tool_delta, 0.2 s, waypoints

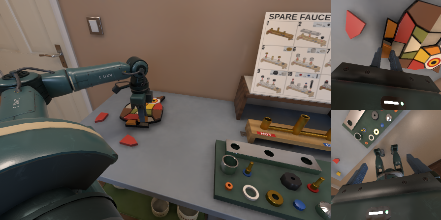R 259 84 105, 0 100 0, 71 0 -71, 110. L -92 381 507, 2 100 0, 10 0 100, 23. Base. Head 45 34. Camera 436, 0 57 82, 100 0 0

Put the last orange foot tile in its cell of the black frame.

R500500500 L501500502500500500495 B500500500
